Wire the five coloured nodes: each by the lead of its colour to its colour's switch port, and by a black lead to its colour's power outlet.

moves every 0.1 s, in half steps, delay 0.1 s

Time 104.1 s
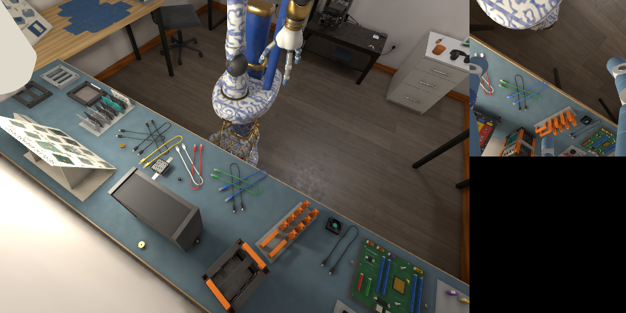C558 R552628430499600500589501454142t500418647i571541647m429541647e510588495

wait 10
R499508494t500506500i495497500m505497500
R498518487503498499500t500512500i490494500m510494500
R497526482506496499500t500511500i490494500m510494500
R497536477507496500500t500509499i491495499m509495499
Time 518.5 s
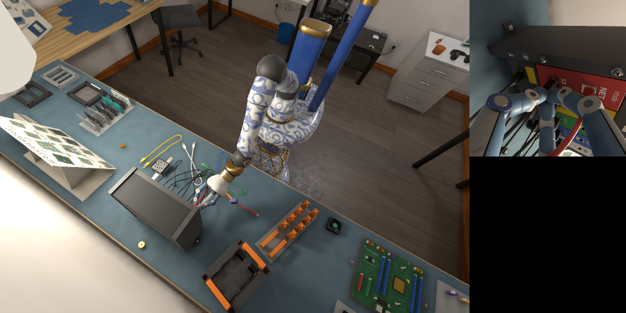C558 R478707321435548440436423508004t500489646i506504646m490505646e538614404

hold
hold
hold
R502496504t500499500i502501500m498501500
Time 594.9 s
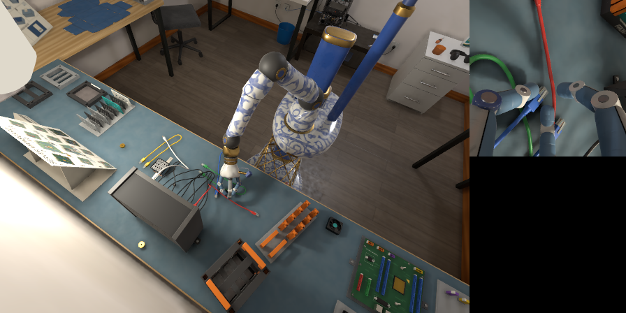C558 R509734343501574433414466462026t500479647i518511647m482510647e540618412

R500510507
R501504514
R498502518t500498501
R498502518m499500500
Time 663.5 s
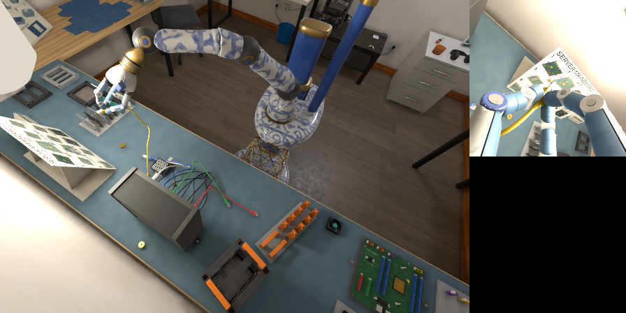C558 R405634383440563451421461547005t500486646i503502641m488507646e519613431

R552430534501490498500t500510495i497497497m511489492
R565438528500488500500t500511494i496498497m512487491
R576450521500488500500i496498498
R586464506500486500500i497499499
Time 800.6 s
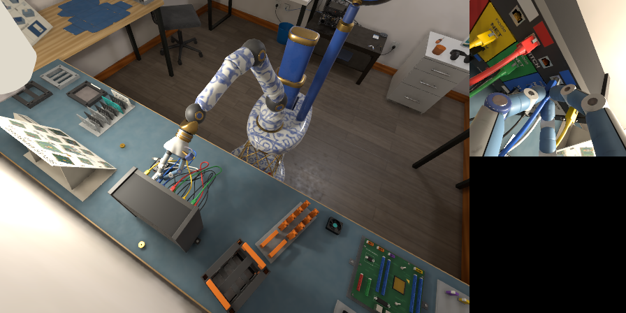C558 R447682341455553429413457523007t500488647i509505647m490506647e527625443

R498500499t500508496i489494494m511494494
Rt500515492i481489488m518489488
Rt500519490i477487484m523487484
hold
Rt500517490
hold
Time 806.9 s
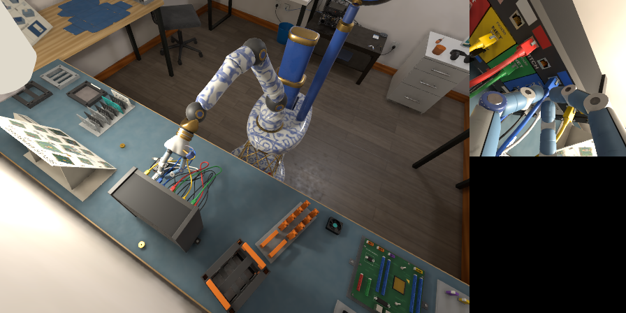C558 R448679343455553428413457523018t500482646i514508645m485509646e529623445

R527458556504500498500
R522444579510496495500
R505438588519492488500
R468450591530488481500
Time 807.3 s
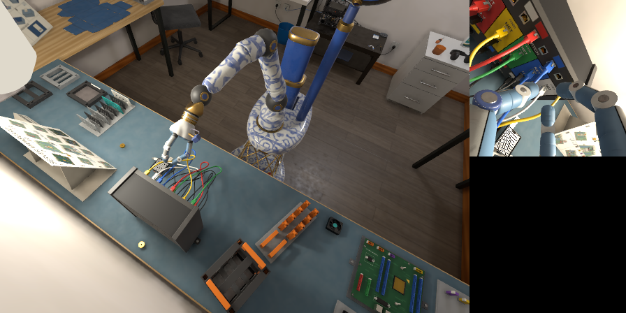C558 R453669357458559431411459518026t500479647i518510647m482510646e539618452

R435474587543486475500
R416516580549486474500e387558478
R411552572551486475500e372580464
R419580563546488479500
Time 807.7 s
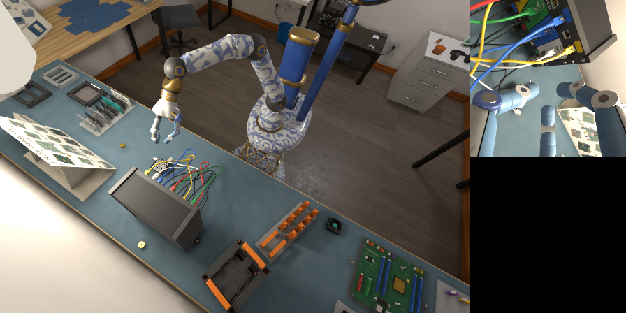C558 R438671375477584451404473498026t500479647i518510647m482511646e521628448

R430596553541490483500
R440606545536492487500
R445612539532492489500t500497500i502501500m497501500
R454618533528492489500i503501500
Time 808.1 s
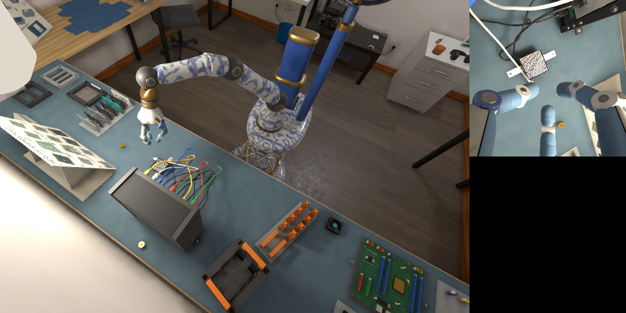C558 R427689385489595471402485487026t500479647i518510647m482511646e506641441

R463618529524494491500t500498500i502501500
R470610522519496495500
R481598516514496497500
R487584511508498498500
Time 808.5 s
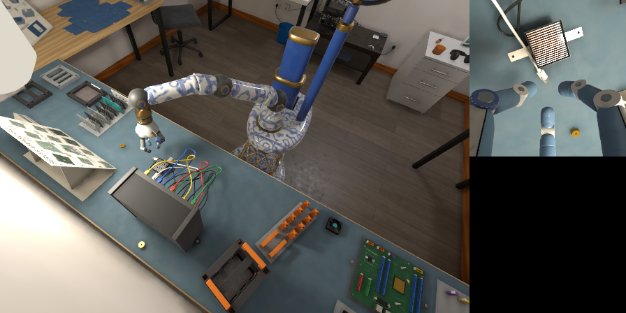C558 R419714391496599486402494481031t500476647i520511647m480512646e495661434

R491566506506500499500
R498548503
R499532502
R500514500
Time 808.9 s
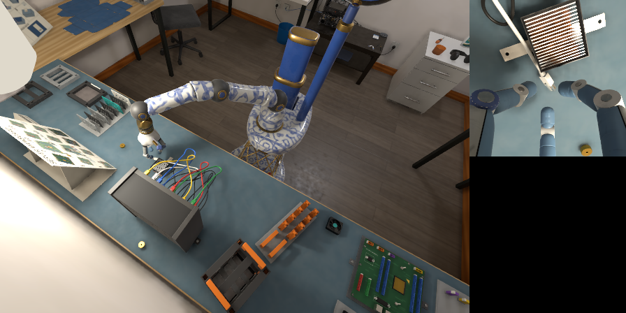C558 R418726392497599489402495480031t500476647i520511647m480512646e494664434

R500504500
hold
hold
R500510500
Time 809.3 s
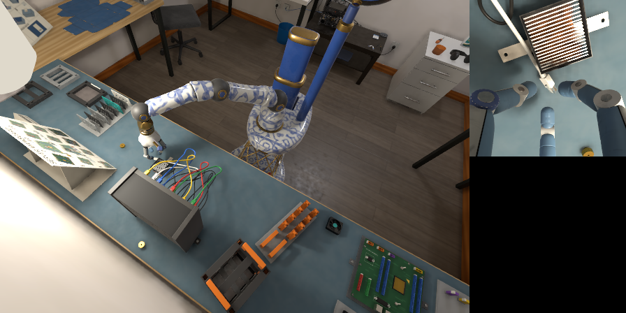C558 R418726392497599489402495481031t500476647i520511647m480512646e494664434

R500524500
R500534500500502500500
R500534500
R500530500500502500500
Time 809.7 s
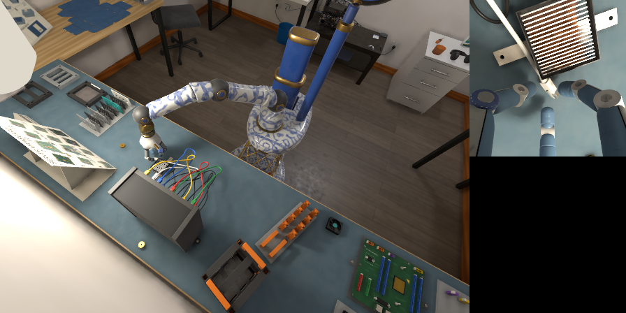C558 R418733392497599489402495481031t500476647i520511647m480512646e493665434

R500522500
hold
hold
R500500500
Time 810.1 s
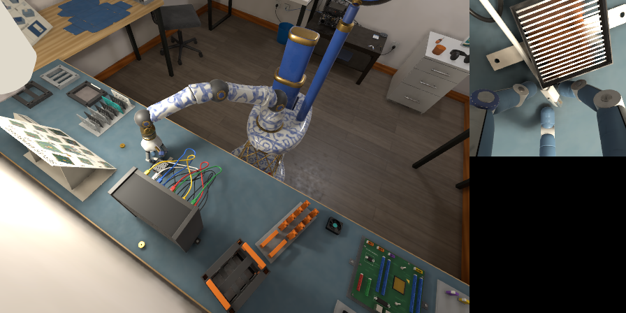C558 R418735392497599489402495482031t500477647i520511647m480512646e493665434

Rt500506500i495497500m504498500
Rt500511500i491495500m509495500
Rt500503499i496498499m503498499
Rt500504497i493495496m506497497
Rt500506495i490493493m507496495
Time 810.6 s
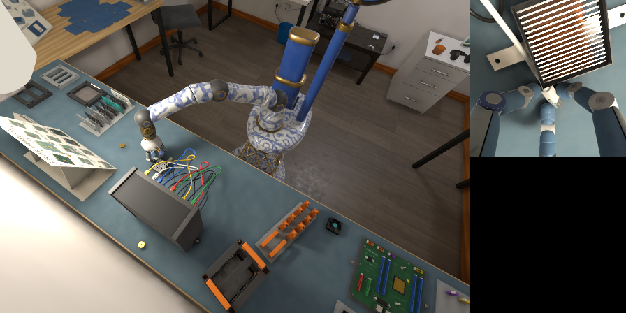C558 R418735392497599489402495482021t500482647i516510647m485508646e493665434

Rt500507497m507497497
Rt500507498i490492495
Ri490492495
Rt500503499i493493496m502501500
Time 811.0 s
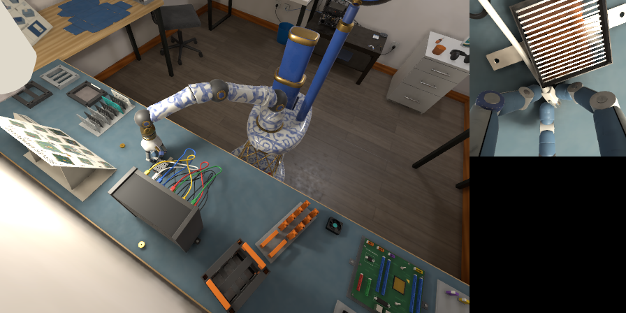C558 R418735392497599489402495482016t500485645i516509646m487506644e493665434

Ri492493496
hold
R502500504500502500500m502502500
R506496513500504500500
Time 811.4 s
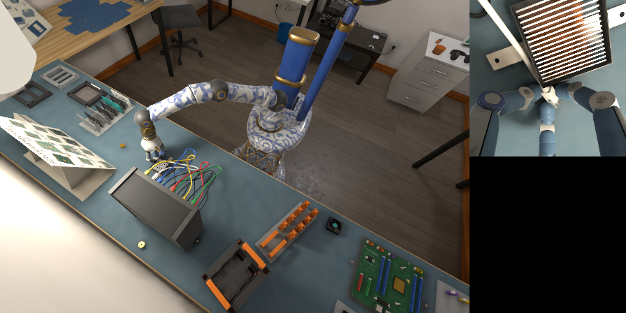C558 R418735393497599489402495482017t500484645i516509647m487507644e493665435

R510494525500506500500
R512492538500510500500e510462534
R511492547500514500500i492494495
R507494554500516500500
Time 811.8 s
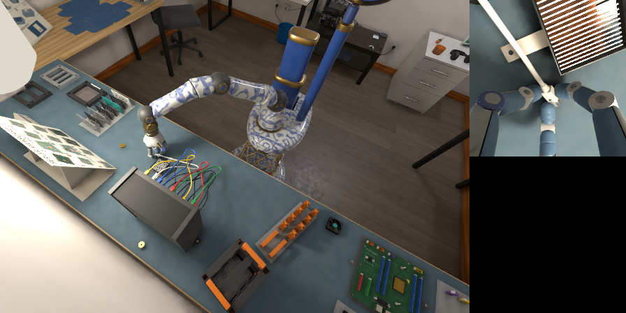C558 R420734400495599489401494489016t500484645i515508646m487507645e495657441

R504496554500516500500
R500500554501516498500
R499502548501514498500
R495504539500512500500
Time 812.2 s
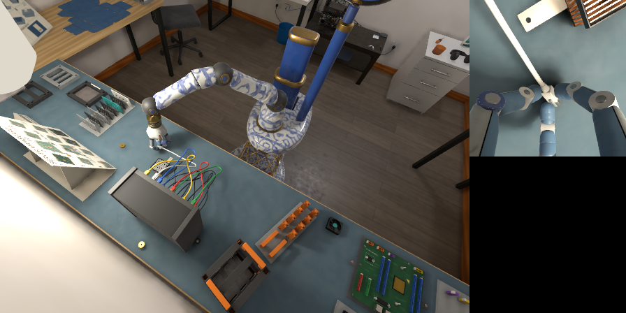C558 R421734411495599490400495501016t500484645i515508646m487507645e497652447

R494506529500508500500
R494506522500506500500
R494504513500504500500
R496502507
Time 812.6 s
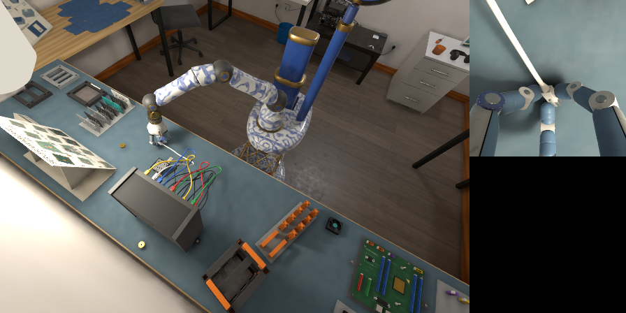C558 R420735416494599490400494505016t500484645i515508646m487507644e497652449

Rt500501500i495497498m501501500
Rt500501500i500501500m499500500
Rt500499500i501501500m499501500
Rt500498500i501501500m498502501
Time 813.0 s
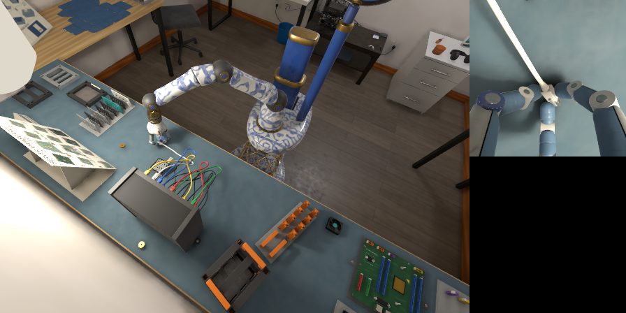C558 R419735416494599490400494506017t500484646i517509646m487507644e497652449

Rt500497500i501501500m497502501
Rt500497500i502501500m497502501
Rm497502500
Rt500498500i501501500
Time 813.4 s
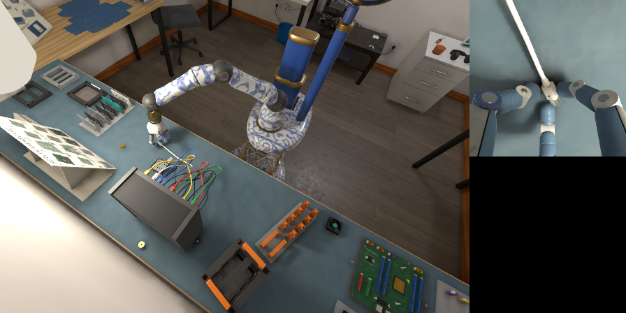C558 R419735416494599490400494506024t500480646i519510646m484509645e497652449

hold
Rm498501501
R502496501500504500500t500498501i501501500m498502502
R503488499499510502500m497502502
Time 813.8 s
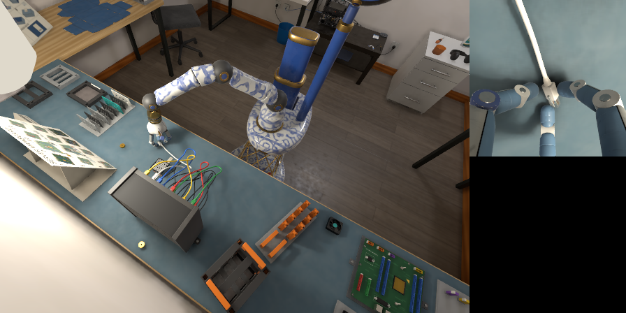C558 R419735416494599490400494507027t500479646i519511647m482510646e497652449

R503480499499520502500i501501500
R504478498496528502500t500499500
R502482497495534504500t500502499i498499499m502499499
R504486498495538504500t500505498i493496497m507496497
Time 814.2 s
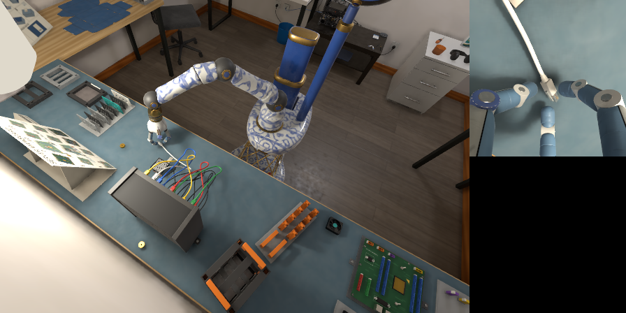C558 R420731416490599489404493525029t500478646i520511646m481511646e500647448

R504488498495540504500t500501500i499500500m501499500
R504490498497538505500t500502500i497498499m503498499
R505494496497538505500t500499501i501501501m498501501
R505494496497538505500t500501500i498499500m502499500
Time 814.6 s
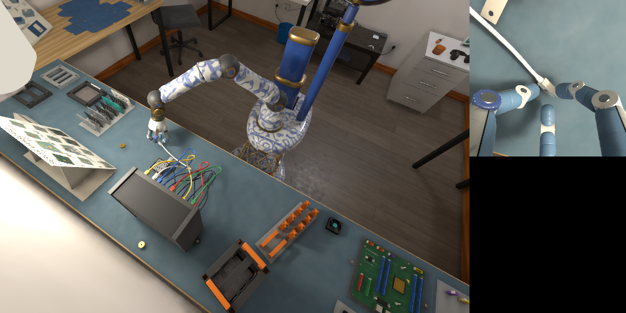C558 R421729415483598490415490552022t500480646i516509645m484509645e504643446

R504496498499540506500t500499501i501501501m498501501
R504496498499540506500
R505498496499538506500
R504496498499538506500e515488483
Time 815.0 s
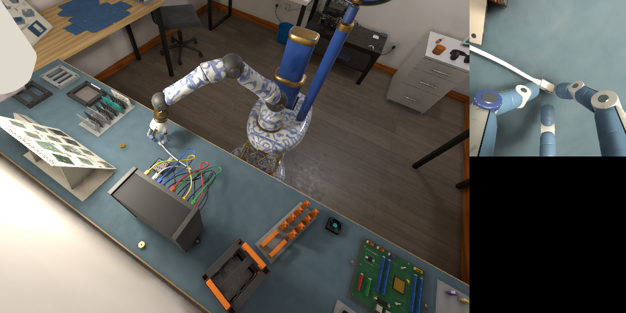C558 R421729415476597495434488574024t500480647i517510646m483510646e508640442

R504498498500538507500
R504500498501538506500
R505500496501538506500
R505500496501538506500
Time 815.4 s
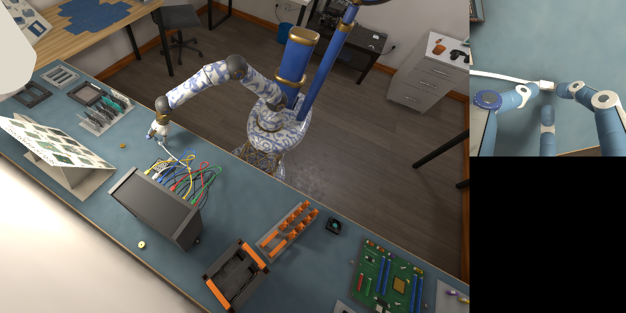C558 R422728414471596502458485589025t500479647i517510646m483510646e511638437

R505500496503538507500
R502502497503538507500
R502504497503538507500
R501504498503540507500
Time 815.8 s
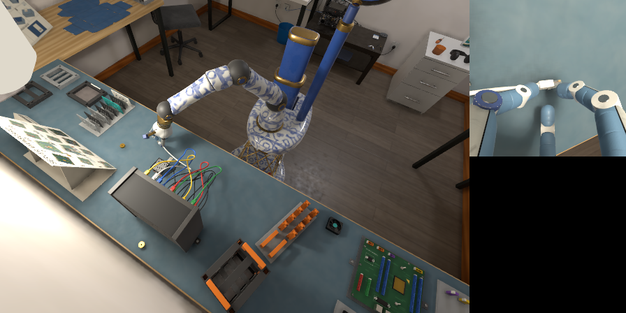C558 R422729414469594512485483597025t500479647i517510646m483510646e513639429

R502504497503538507500
R502504497503534507500
R501504498502528504500
R501506498503522502500
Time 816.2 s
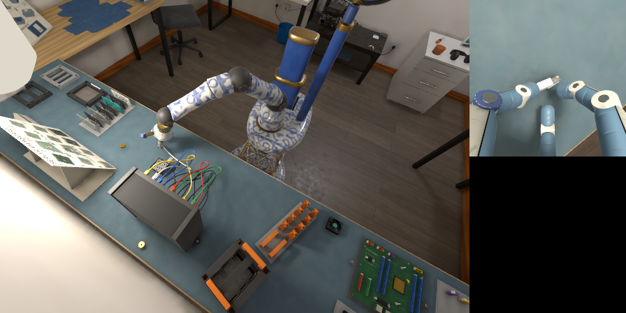C558 R423730414469593521510481598025t500479647i517510646m483510646e514642423

R500504500502514501500
R500500500502506501500
hold
R500500500
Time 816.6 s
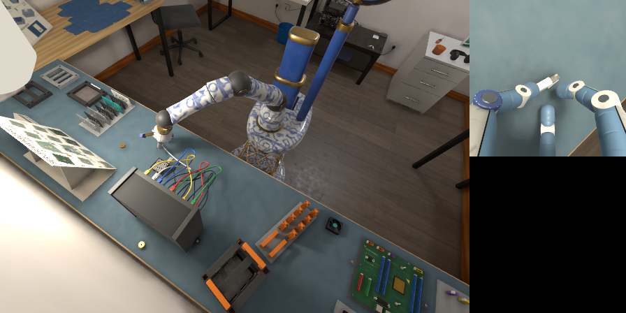C558 R422730414470592525517480596025t500479647i517510646m483510646e514643421

hold
R500502500500506500500
R496506502500514500500
R494510501500522500500
R494512501500524500500
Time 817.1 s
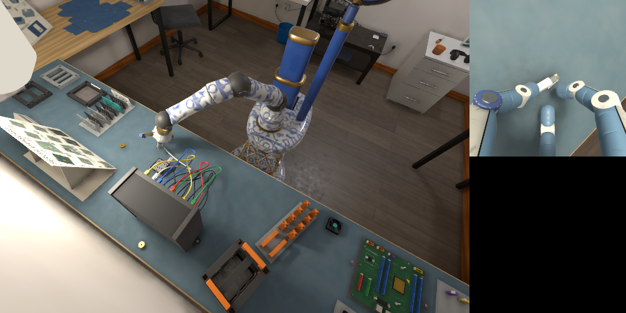C558 R422731414471592526523480595025t500479647i517510646m483510646e512646420

R494514501500518500500
R496516500
R497514498500502500500
R494512494
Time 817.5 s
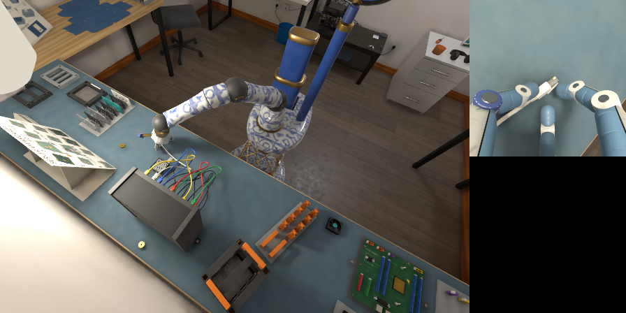C558 R421733414474592529533480592025t500479647i517510646m483510646e510649418

R493510493t500501500
R490506494502500501500
R489506495504500505500t500499500m500499500
R490506496507500507500t500504498i493496497m507495497e501508491
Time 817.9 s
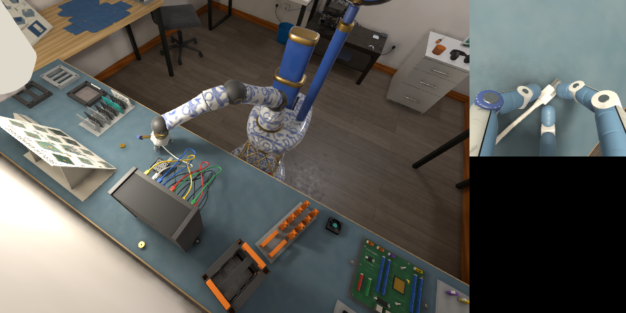C558 R420735413474592530534480592023t500482646i517510646m483511646e509652417

R494506499507500507500t500508497i487493494m512492494
hold
R500502500t500504499i493496497m506496497
Rt500505498m507496497
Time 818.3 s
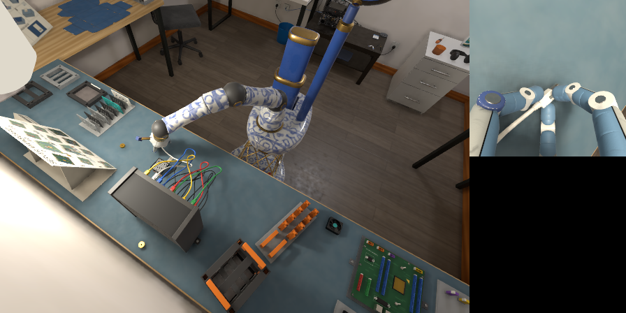C558 R419735412471590534535477591013t500486645i512507644m487508644e509652416

Rt500506497i493496496m508495496
hold
Rt500505497i494496497m507495496
Ri495497498
hold
Rt500508496i492495496m510493494
hold
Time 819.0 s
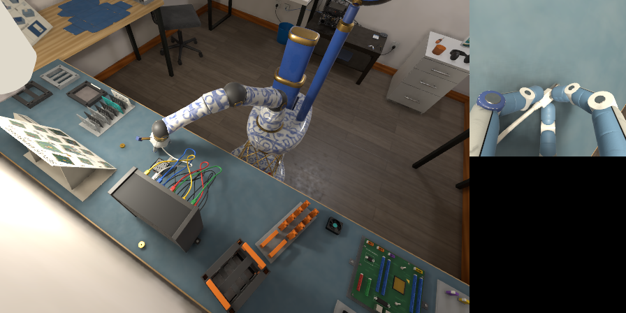C558 R419735412470589534535477591012t500486644i512507644m488508644e510652415

R503504502507500507500m509493495
R506506501518500516500i491495496
R510506499526502523500t500508496m509493494
R512506500528502524500i493497497m509492494
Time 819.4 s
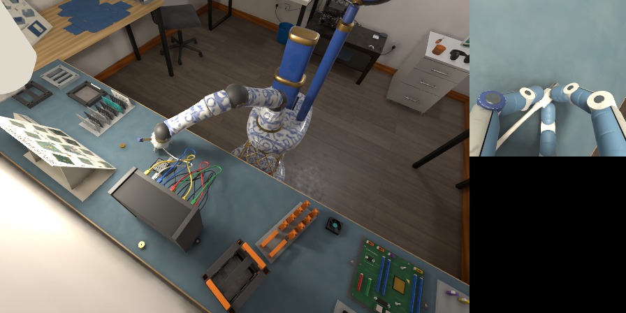C558 R419735413464584541537473589010t500486644i510505643m488508644e514653409

R511506502529502522500
R511506502529502522500
R510506504527502521500
R510506504525502520500
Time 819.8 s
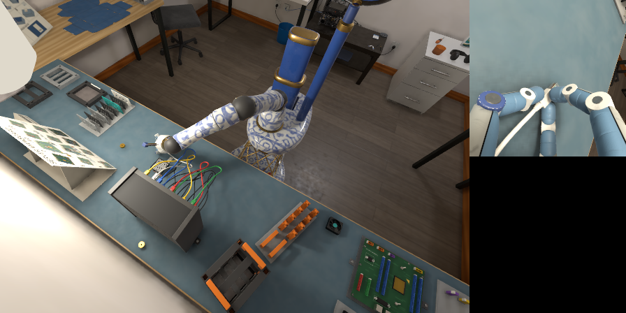C558 R421735413452567556544463582010t500487644i510505643m488508644e522659398

R508506502523502519500m508490494e530550451
R508506502521502515500e532556452
R506504501514502511500e524544465
hold
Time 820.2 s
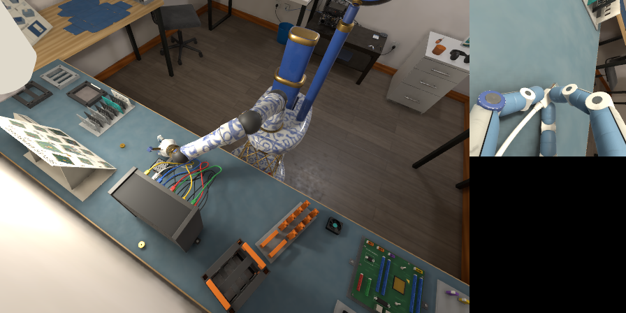C558 R422735413445552566550457575010t500486644i510505644m489508643e527668389

Rt500508496i494498497m506489495
hold
hold
R502486501e511502493
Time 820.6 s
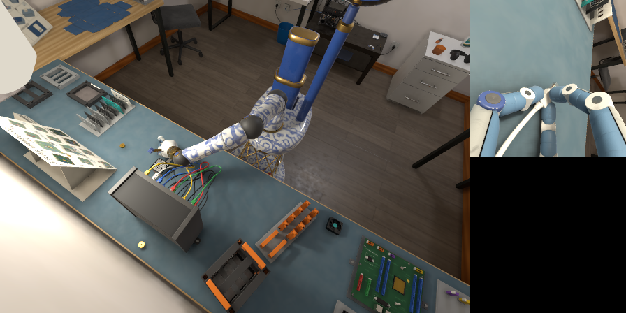C558 R422735413445550567551457574010t500486644i510505644m489508643e528669389

R502468501e517496492
R504446498500496500500t500507496i498500498m504490496e520476498
R505430496500494500500t500506497i501501500m503492497
R514412492500490500500
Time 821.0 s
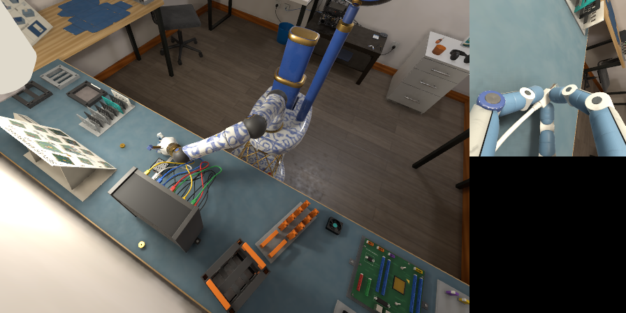C558 R423725413444550565549457576011t500486644i509506643m487506644e532664388

R522398488500482500500i502501501
R534392483498474499500t500502499i501500500m502498499
R544394478498468496500m503498499
R552406473498462496500
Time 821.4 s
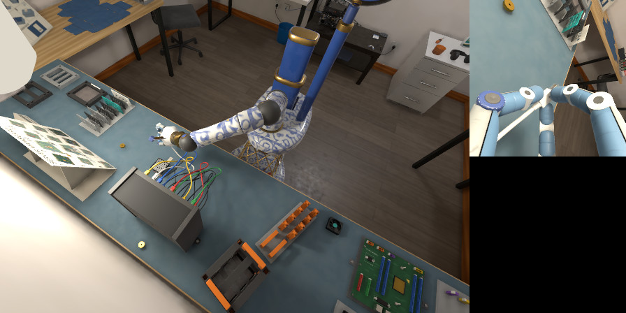C558 R429703409434552554534457584013t500486644i510506643m486507645e545646394

R555416468499458497500t500504498i498499499m505496497
R555430468499456497500t500505498i497498498m506495496e573418575
R554440465498456496500t500504499i499500500m504495497e562424587
R552448464498456496500t500505498i499499500m505495497e550434591
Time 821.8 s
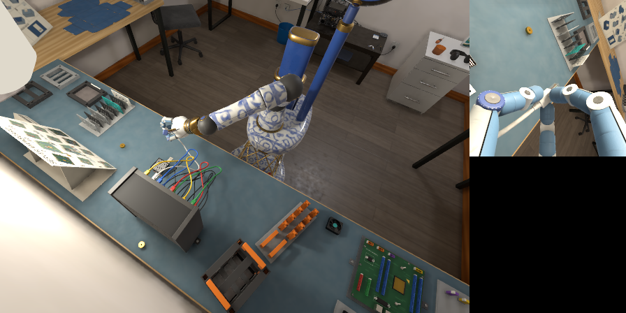C558 R440688402422555529505458591011t500486644i510506643m487507644e561628410

R552456461498456496500t500506497i497498498m506494496
R549460458499456497500t499507496i495497497m508493495
R548464457500456496500t499508496i494496496m509492494
R547470454500456496500t499509496i493496496m510492494
